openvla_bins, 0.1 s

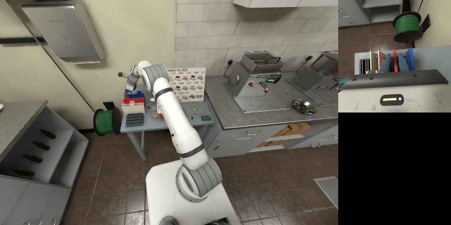R -346 -148 897, -56 57 59, -11 -77 63, 19. Base. Camera 1620, 0 -64 -77

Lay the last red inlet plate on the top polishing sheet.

128 130 130 128 128 128 45 128 128 128
